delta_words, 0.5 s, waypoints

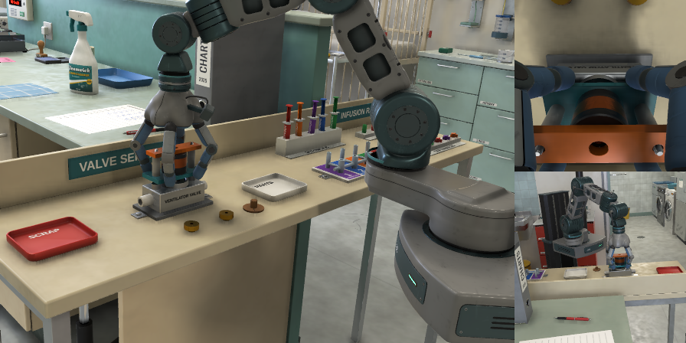R -139 363 1027, 0 100 0, -100 0 1, 74, tips 0 -46 156, 47 0 157, 0 47 157, -47 0 157. Base. Camera 439, 2 33 94, 100 -6 0

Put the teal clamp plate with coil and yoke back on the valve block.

R down 9 tipaway 0 open 10t500495500i505500500m500506500r494500500 B500500500
